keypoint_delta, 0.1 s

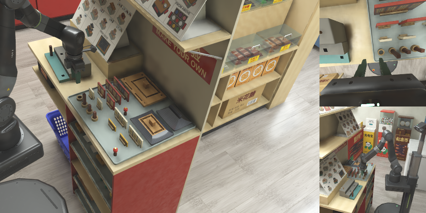R -258 1069 1243, 0 100 0, 55 0 -83, 37. Base. Camera 1179, 9 69 72, 99 -12 0

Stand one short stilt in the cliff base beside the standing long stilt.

R531500456501501498501500498
